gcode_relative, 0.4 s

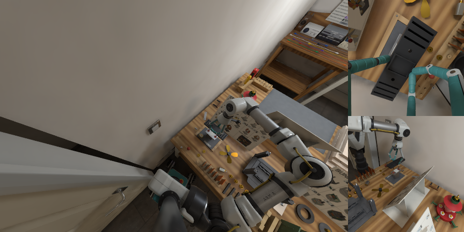R 512 -54 209, -11 2 -99, -96 25 12, 40, tips 0 -42 198, 5 18 195, -4 18 194. Base. Camera 86 28 1024, 39 26 -88, 54 -84 -1

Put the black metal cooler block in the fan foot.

G91 G1 X0.1 Y0.0 Z-23.0 A0.0 B0.0 C0.0 S25.3
